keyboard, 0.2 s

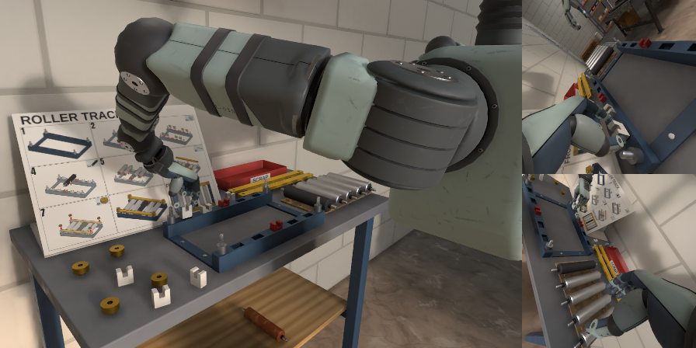R 297 190 949, 0 100 -1, -93 0 36, 59, tips 13 4 104, 18 76 105, 3 75 105, -10 76 102. L -163 312 754, 0 100 2, -71 1 -70, 13, tips 13 -21 104, 13 -56 105, 5 -37 55, -8 -35 49. Base. Camera 375, 1 29 96, 100 -2 0

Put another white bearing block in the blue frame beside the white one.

L> f5 w1 x13 thumb -1 -2 0 index -1 2 0 middle 0 0 2
